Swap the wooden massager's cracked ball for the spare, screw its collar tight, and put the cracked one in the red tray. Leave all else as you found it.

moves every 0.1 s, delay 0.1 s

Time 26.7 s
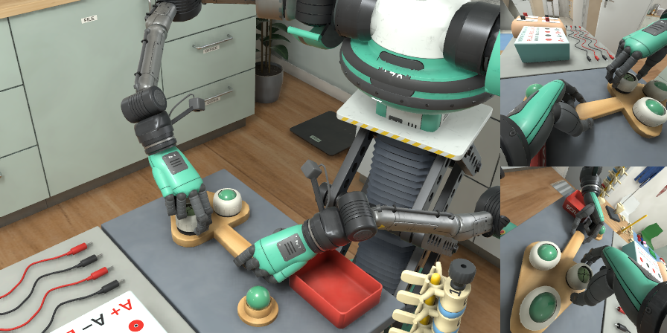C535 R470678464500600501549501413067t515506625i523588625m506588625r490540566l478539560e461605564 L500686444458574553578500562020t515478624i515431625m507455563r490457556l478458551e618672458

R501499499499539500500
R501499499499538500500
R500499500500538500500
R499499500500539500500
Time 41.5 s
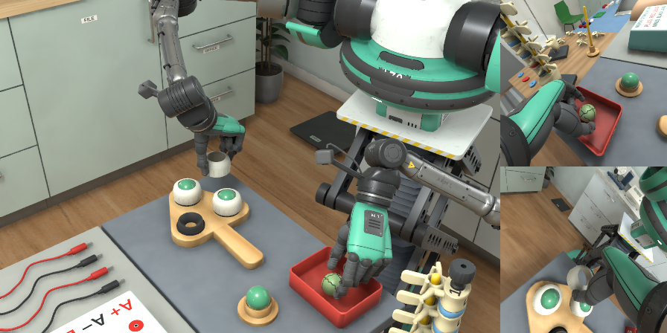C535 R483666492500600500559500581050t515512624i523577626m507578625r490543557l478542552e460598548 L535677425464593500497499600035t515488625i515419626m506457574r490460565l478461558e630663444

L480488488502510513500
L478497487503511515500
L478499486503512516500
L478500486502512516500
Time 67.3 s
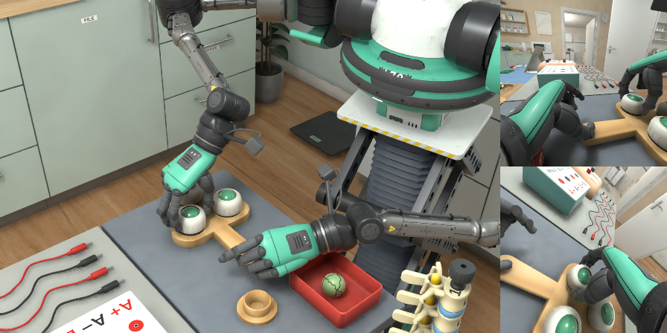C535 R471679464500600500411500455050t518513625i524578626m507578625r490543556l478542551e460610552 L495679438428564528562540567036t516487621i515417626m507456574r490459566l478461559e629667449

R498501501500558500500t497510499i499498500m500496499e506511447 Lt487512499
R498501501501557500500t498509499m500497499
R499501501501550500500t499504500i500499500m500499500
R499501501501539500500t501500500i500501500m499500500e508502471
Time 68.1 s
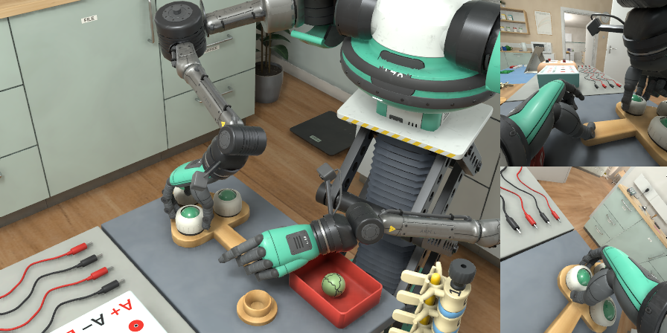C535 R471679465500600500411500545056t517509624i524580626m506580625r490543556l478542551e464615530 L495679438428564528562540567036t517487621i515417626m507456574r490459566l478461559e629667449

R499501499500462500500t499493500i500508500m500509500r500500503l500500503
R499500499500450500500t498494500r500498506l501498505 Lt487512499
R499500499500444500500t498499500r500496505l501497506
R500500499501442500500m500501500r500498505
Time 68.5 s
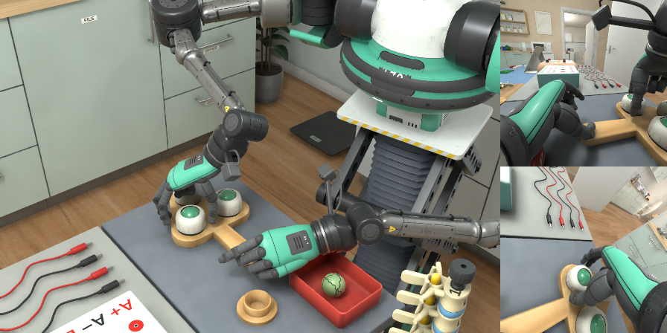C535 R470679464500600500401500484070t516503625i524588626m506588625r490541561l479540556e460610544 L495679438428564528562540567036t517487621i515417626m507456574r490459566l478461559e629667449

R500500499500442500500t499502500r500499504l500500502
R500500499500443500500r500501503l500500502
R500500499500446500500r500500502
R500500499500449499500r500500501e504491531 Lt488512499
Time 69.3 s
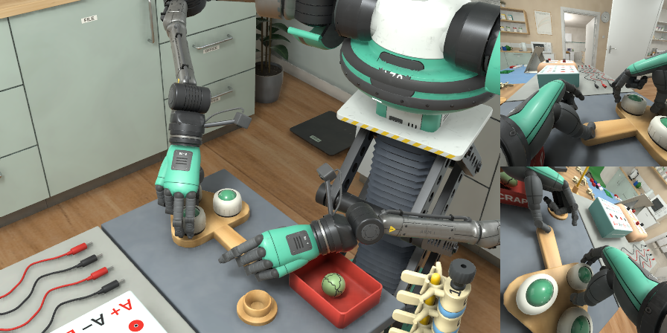C535 R471679465500600501501501400068t515505625i524588626m506588625r490540566l478539559e462606568 L495679438428564528562540567036t517487621i515417626m507456574r490459566l478461559e629667449

R499500498500462499500
R499500498500462499500
R500500499499458500500e498513482
R501500500500451500500 Lt488512499
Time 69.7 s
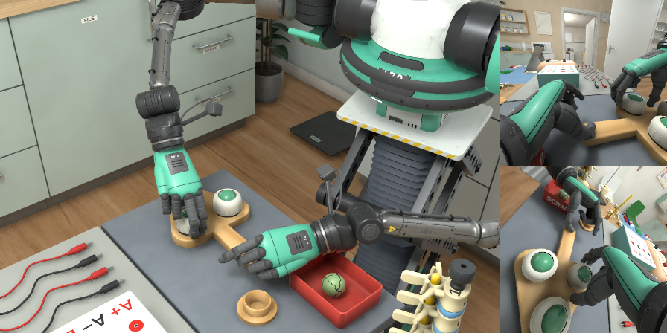C535 R471679464499600500553501415068t515505625i524588626m506588625r490540566l478539559e461608563 L495679438428564528562540567036t517487621i515417626m507456574r490459566l478461559e629667449

R501501500500445499500
R500500499500442499500
R500500499500442500500e502505447
R500501499501442500500
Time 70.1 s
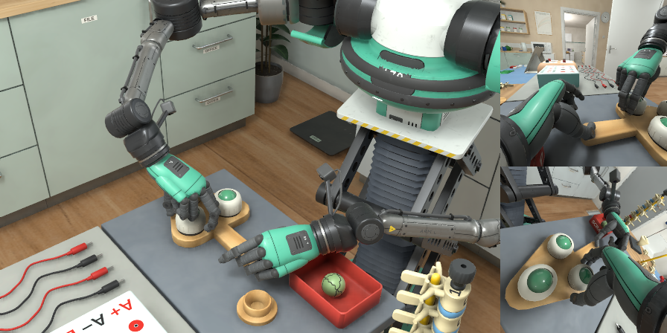C535 R471679464500600499597500477068t515505625i524588626m506588625r490540566l478539559e460613545 L495679438428564528562540567036t517487621i515417626m507456574r490459566l478461559e629667449

R499500499501442501500t500505500i500496500m500495500
R499501500501442501500t500510500i500491500m500490500e512498452
R499500500501447501500t500503500i500499500m500498500
R498500500501456501500t501513499i500495500m500494499r500500498l501500499
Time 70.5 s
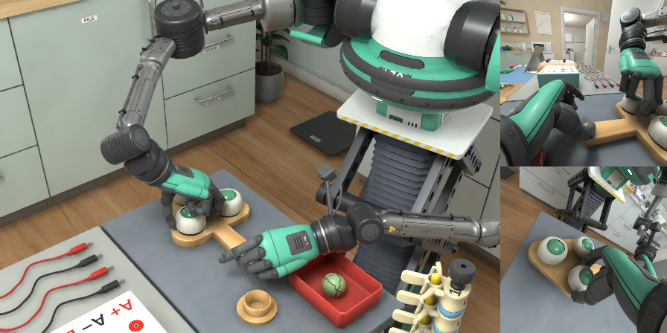C535 R471679464501600499585500553056t515511625i524582626m506581626r490540566l478539559e465613527 L495679438428564528562540567036t517487621i515417626m507456574r490459566l478461559e629667449

R498500500501470501500t501524496i499490498m500490497r500500497l501500497 Lt489512499
R498500500501485501500t501532493i499485498m499485496r500500497
Rt500525495i499491499m499489498r500500497l501500497
R500499500500499502500t499520496m500489498r500500497
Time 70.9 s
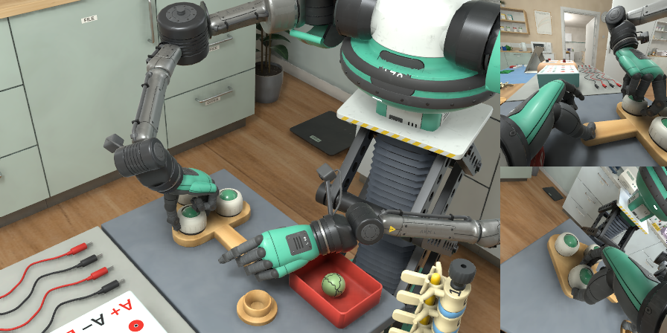C535 R471679465501600500567499574048t517516624i523578625m506579625r490540562l479539556e466613522 L495679438428564528562540567036t517488621i515417626m507456574r490459566l478461559e629667449

Rt498512498i500495499m500493499r500500497l500501498
Rt498510499i500496500m500494500r500500497l500500498
R499500499t498509499i500498500m500496500l500500498
Rt497508499r500501498l500501498
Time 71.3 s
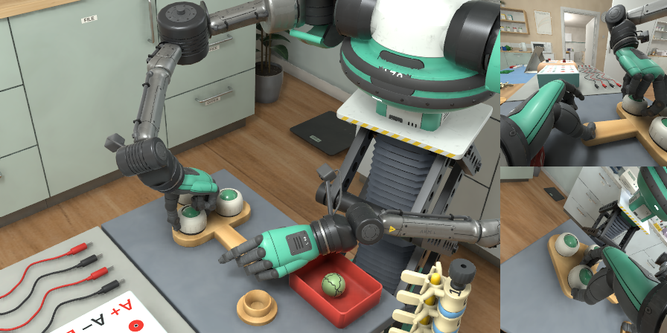C535 R471679465500600500567500574050t517514624i523578625m506579625r490540559l479540553e466612522 L495679438428564528562540567036t517488621i515417626m507456574r490459566l478461559e629667449

Ri500498500
Rt498507499r500502499
hold
R499500498
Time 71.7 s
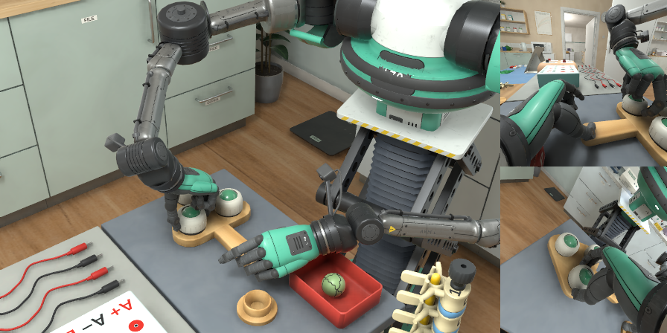C535 R471679465500600500567500574050t517514624i524579626m506579625r490542557l479541552e466612522 L495679438428564528562540567036t517488621i515417626m507456574r490459566l478461559e629667449

hold
Rt498508500 Lt489512500
Rr499501500
Rt498508499r499501499l500501500
Rm500494499
R499501499500502500500 Lt490512499
R499501499500511500500
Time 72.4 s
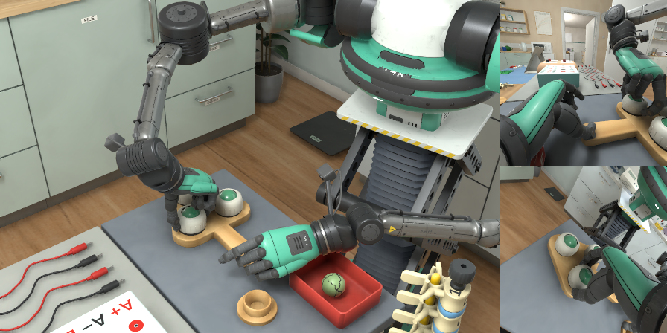C535 R471679464500600500567500574050t517515624i524579626m506580625r490543557l478542552e466612522 L495679438428564528562540567036t517488621i515417626m507456574r490459566l478461559e629667449

R499501499500523500500e495499512
R500501499500536500500
R500501499499546500500
R499501499499551500500t500507500e488500541
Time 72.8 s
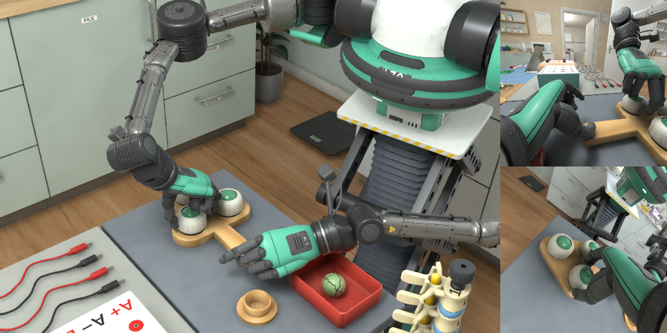C535 R471679464500600501590500545050t515515624i524579626m506580625r490543557l478542552e463613530 L495679438428564528562540567036t518488620i515417626m507456574r490459566l478461559e629667449

R499501498499552500500
R499501498500552500500 Lt490512500
R499501499500553500500t501511498i499495499m500492498e495496548
R498501499499553500500t501521496i499490499m500488497r500500501l501499501
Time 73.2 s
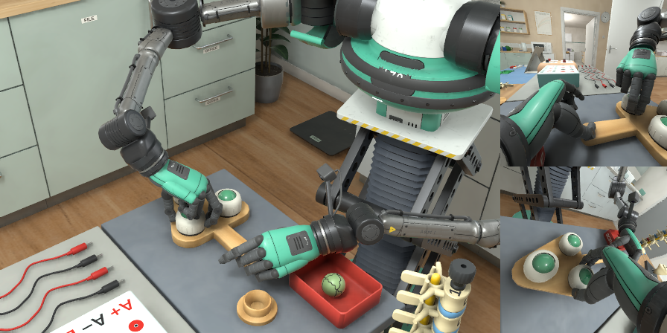C535 R471679464500600501596500473050t516515625i524579626m506580625r490543557l478542552e460612548 L495679438428564528562541567036t518488621i515417626m507456574r490459566l478461559e629667449

R498501499499552500500t502531492i498485497m499483495
R497501499499550500500t501531492m499482495r500500499l500500499
R497501499500548501500i498485497
R497501500500545501500e503490523
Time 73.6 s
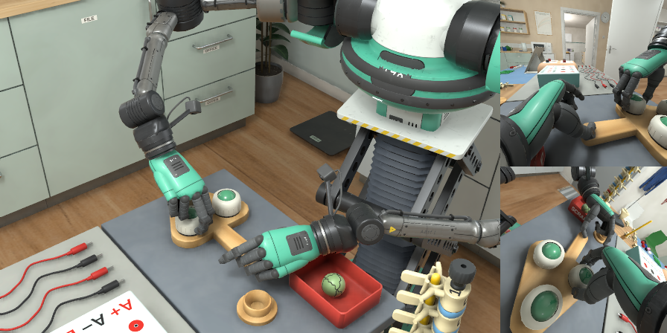C535 R471679464500600500555500416048t517516624i524579625m506579625r490542557l478541552e461610564 L495679438428564528562541567036t518487621i515417626m507456574r490459566l478461559e629667449

R497501500500542501500r500501499
R497501500500539501500 Lt490512500
R497500500500535501500
R496500500499529501500
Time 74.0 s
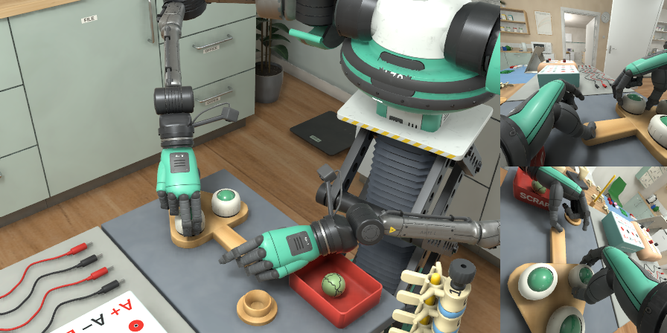C535 R472679464501600500501500400048t516516624i524578625m507580625r490543556l478541551e462608568 L495679438428564528562541567036t518487621i515417626m507456574r490459566l478461559e629667449

R496500500500517501500
R495500500500507501500
Rt506531492
hold
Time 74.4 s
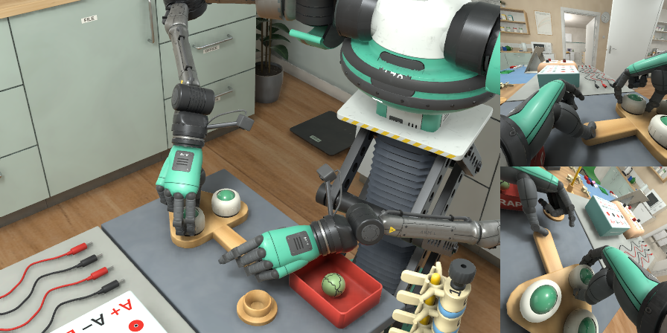C535 R472680464501600499481500402048t513516624i524577625m507580625r490543556l478541551e462608568 L495679438428564528562541567036t518487621i515417626m507456574r490459566l478461559e629667449

hold
hold
hold
Rt507531492i498486498
hold
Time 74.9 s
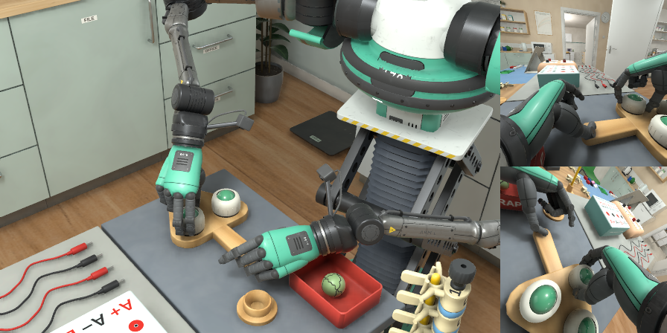C535 R472680464501600499481500402048t514516624i524578625m507580625r490543556l478541551e462608568 L495679438428564528562541567036t518487621i515417626m507456574r490459566l478461559e629667449

hold
hold
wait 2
Rt507531492
Lt489513499
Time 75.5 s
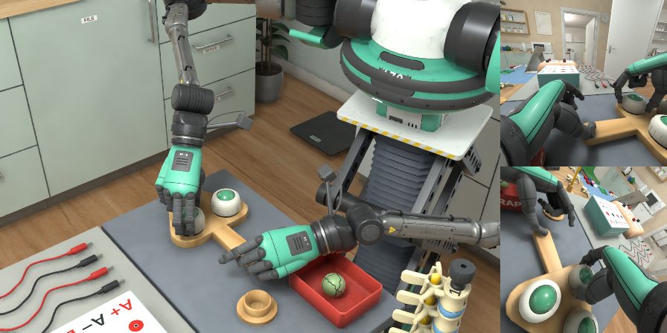C535 R472679464501600499481499402048t516516624i524578625m507579625r490543556l478541551e462608568 L495679438428564528562541567036t518487621i515417626m507456574r490459566l478461559e629667449

hold
hold
hold
hold
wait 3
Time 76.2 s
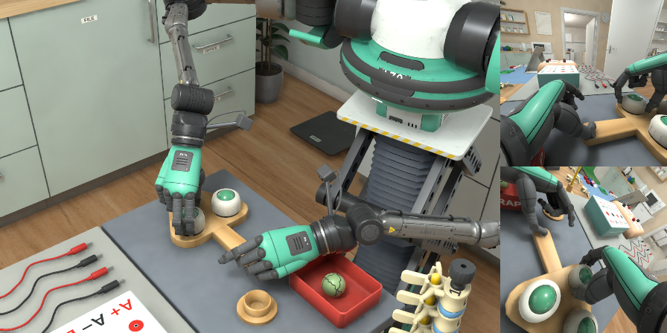C535 R471679464501600499481500402048t516516624i524578625m507579625r490543556l478541551e462608568 L495679438428564528562541567036t518487621i515417626m507456574r490459566l478461559e629667449

Rt507532492 Lt488512500
hold
hold
Lt488512499
hold
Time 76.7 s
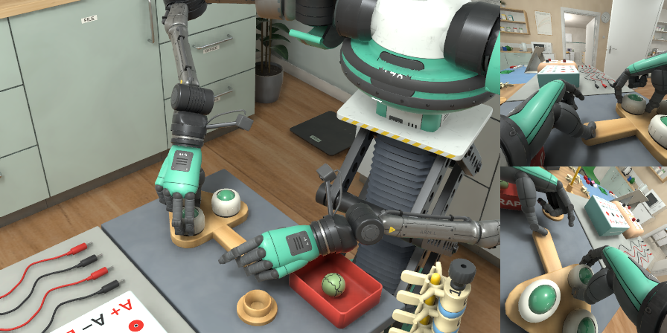C535 R471679464501600499481500402048t517516625i524578625m507579625r490543556l478541551e462608568 L495679438428564528562541567036t518487621i515417626m507456574r490459566l478461559e629667449

hold
hold
hold
hold
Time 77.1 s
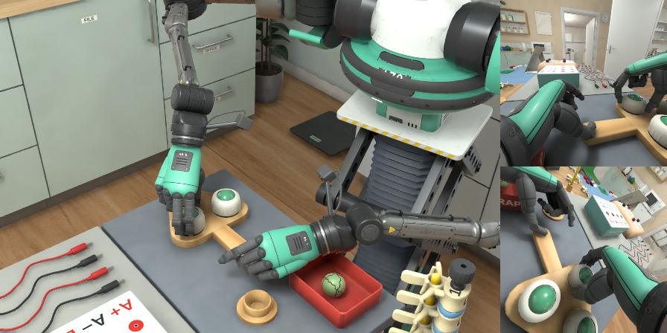C535 R471679464501600499481500402048t517516625i524578625m507579625r490543556l478541551e462608568 L495679438428564528562541567035t518487621i515417626m507456574r490459566l478461559e629667449

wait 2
R497500500501509501500
R497500500501516501500
R497500500500513501500
R496500500
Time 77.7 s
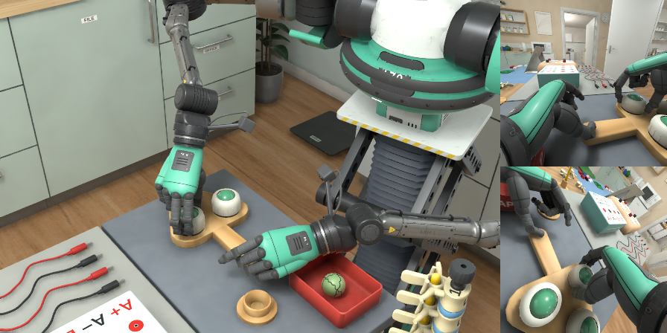C535 R472680464501600500470500405048t515516624i525577625m507579625r490543556l478541551e462609568 L495679438428564528562541567035t518487621i515417626m507456574r490459566l478461559e629667449

Rt510532491i497486497
hold
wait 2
Lt487512499
Rt511532491
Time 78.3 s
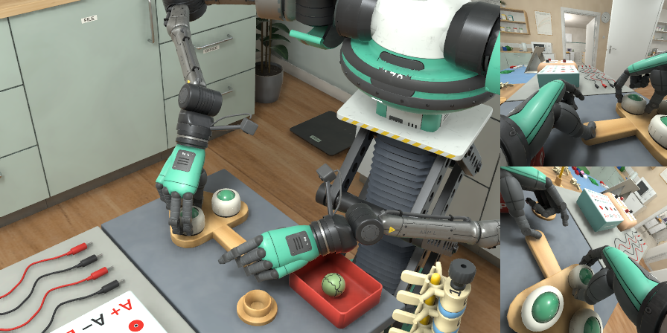C535 R472680464501600499469500405048t515516624i524577625m507579625r490543556l478541551e462609568 L495679438428564528562541567035t518487621i515417626m507456574r490459566l478461559e629667449

hold
hold
hold
hold
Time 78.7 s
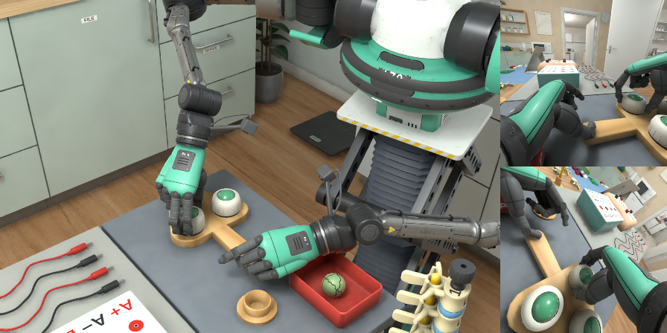C535 R472680464501600499469500405048t515515624i524577625m507579625r490543556l478541551e462609568 L495679438428564528562541567035t518487620i515417626m507456574r490459566l478461559e628667449

Rt512533491
hold
hold
hold
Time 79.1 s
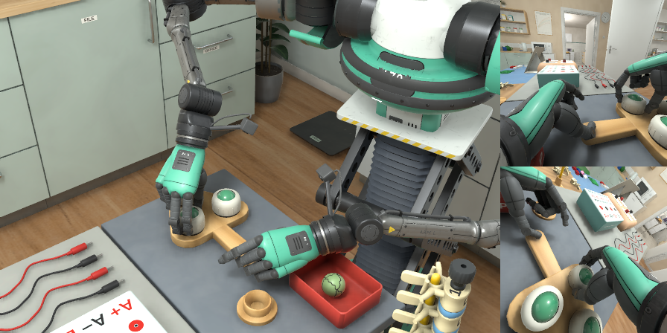C535 R472680464501600499469500405048t516515624i525577625m507579625r490543556l478541551e462609568 L495679438428564528562541567035t518487620i515417626m507456574r490459566l478461559e628667449

hold
hold
hold
hold
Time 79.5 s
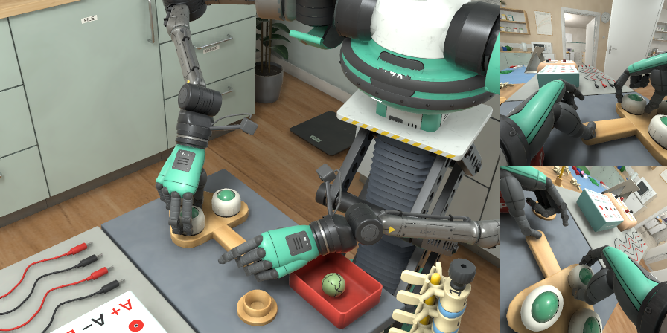C535 R472680464501600499469500405048t516515624i525577625m507579625r490543556l478541551e462609568 L495679438428564528562541567035t518487620i515417626m507456574r490459566l478461559e628667449

Rt513533491
hold
hold
hold
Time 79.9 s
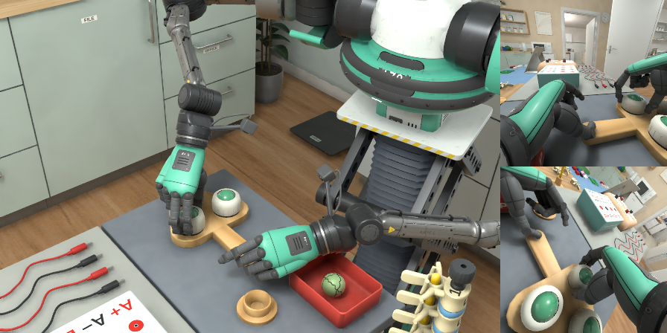C535 R472680464501600499469500405048t516515624i525577625m508579625r490543556l478541551e462609568 L495679438428564528562541567035t518487620i515417626m507456574r490459566l478461559e628667449

hold
hold
hold
hold
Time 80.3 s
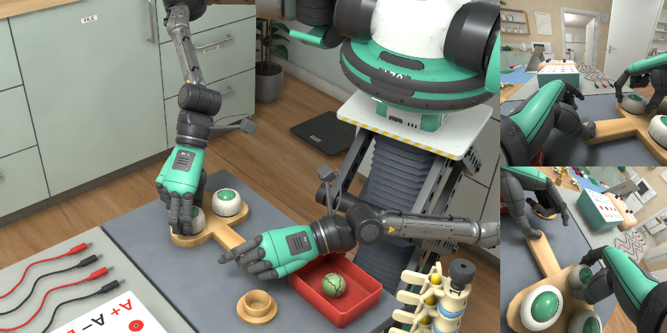C535 R472680464501600499469500405048t516515624i525577625m508579625r490543556l478541551e462609568 L495679438428564528562541567035t518487620i515417626m507456574r490459566l478461559e628667449

hold
hold
Rt514533490m497482494
hold
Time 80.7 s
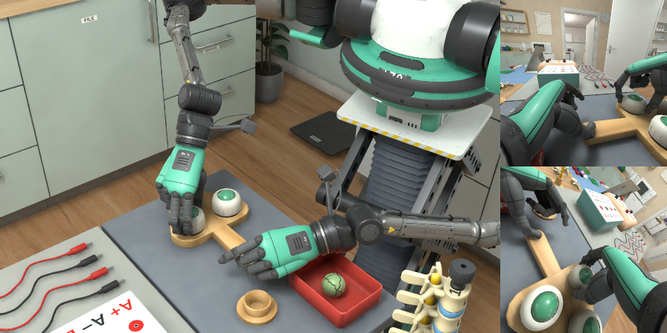C535 R472680464501600499469500405048t517515624i525577625m507579625r490543556l478541551e462609568 L495679438428564528562541567035t518487620i515417626m507456574r490459566l478461559e628667449

R496500500501503501500 Lt487513499
R496500500501506501500
R496500499500511501500
R496500499500511501500
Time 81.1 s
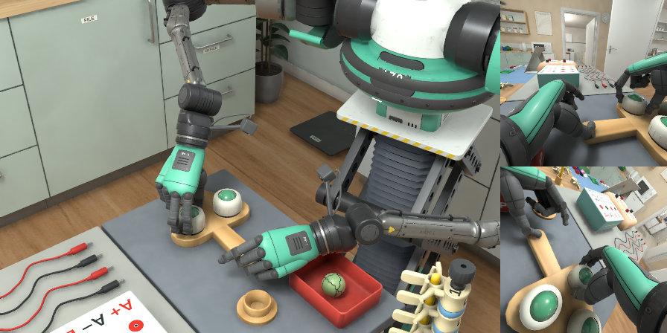C535 R471680464500600500466500406047t518515624i525577625m505578624r490543556l478541551e462609567 L495679438428564528562541567035t517486620i515417626m507456574r490459566l478461559e628667449

Ri496486498m500485496
hold
hold
hold
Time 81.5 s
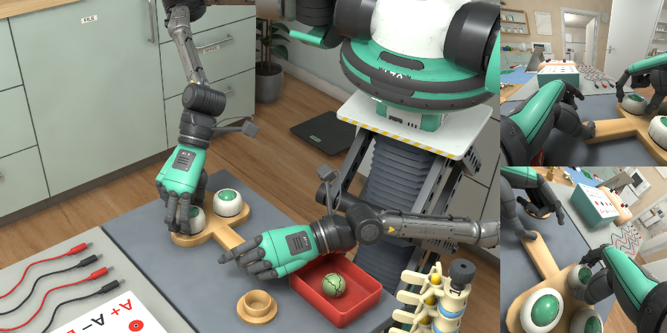C535 R471680464500600500461500408047t517515624i525577626m505577624r490543556l478541551e462609567 L495679438428564528562541567035t517486620i515417626m507456574r490459566l478461559e628667449

hold
hold
hold
hold
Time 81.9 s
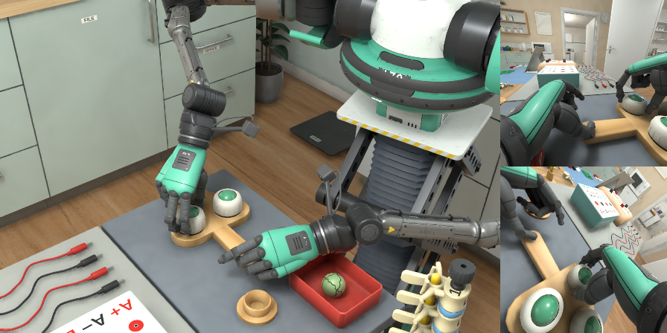C535 R471680464500600500461500408047t517515624i525577626m505577624r490543556l478541551e462609567 L495679438428564528562541567035t517486620i515417626m507456574r490459566l478461559e628667449

hold
hold
Lt488513500
hold
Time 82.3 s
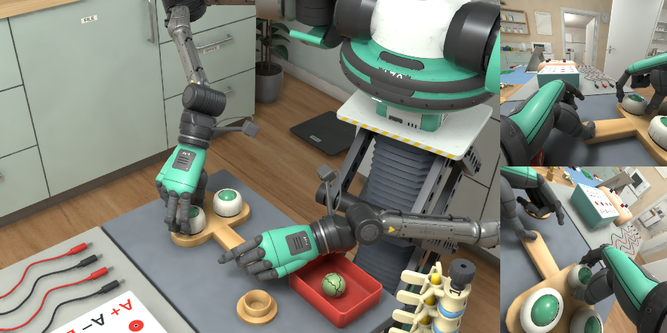C535 R471680464500600500461500408047t517515624i525577626m505577624r490543556l478541551e462609567 L495679438428564528562541567035t517486620i515417626m507456574r490459566l478461559e628667449

hold
hold
Lt489514499
hold
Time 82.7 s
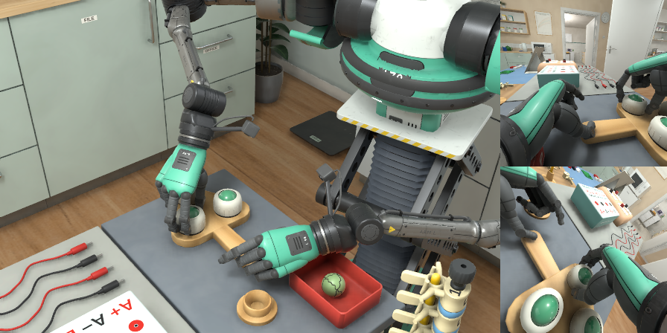C535 R471680464500600500461500408047t517515624i525577626m505577624r490543556l478541551e462609567 L495679438428564528562541567034t517486621i515417626m507456574r490459566l478461559e629667449

hold
Rt512534491i495485497m501485496
hold
hold
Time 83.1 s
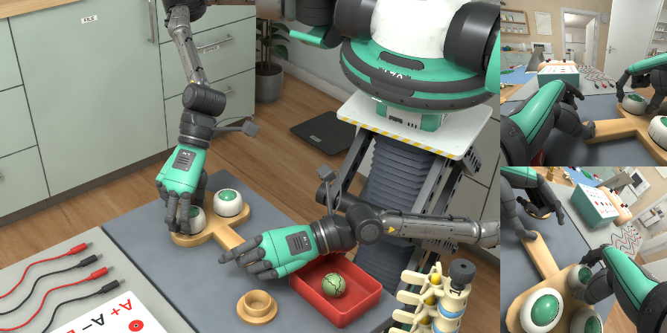C535 R471680464500600500461500408048t517514624i524577626m506577624r490543556l478541551e462609567 L495679438428564528562541567034t517486621i515417626m507456574r490459566l478461559e628667449

R497500499
hold
hold
hold
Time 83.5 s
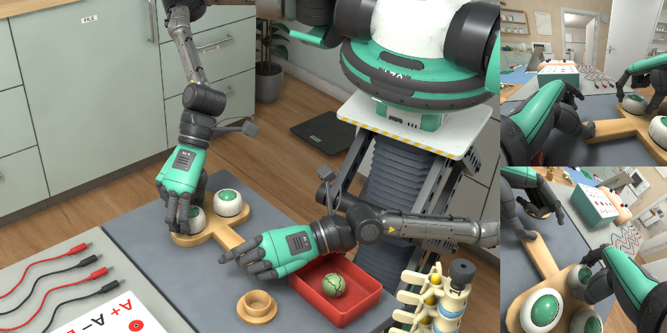C535 R471680464500600500461500408048t517514624i524577626m506577624r490543556l478541551e462609567 L495679438428564528562541567034t517486621i515417626m507456574r490459566l478461559e629667449

hold
hold
hold
hold
